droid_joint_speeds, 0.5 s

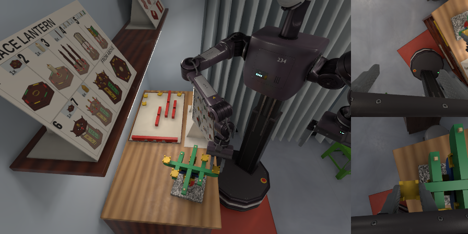R joints 81 17 -96 87 -61 -24 -54, 533 25 1024, 37 20 -91, 48 -88 0, 34. L joints 158 37 -148 94 -83 48 124, 458 306 1337, 0 1 -100, 0 -100 -1, 110. Torso joints 874. Base. Camera 981 235 1806, -50 -52 -69, -70 71 -3

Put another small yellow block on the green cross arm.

[0.00, 0.00, 0.00, -0.01, 0.01, 0.00, -0.01, 1.00, 0.00, 0.00, 0.00, 0.00, 0.00, 0.00, 0.00, 0.00, 0.000, 0.000, 0.000, 0.000]
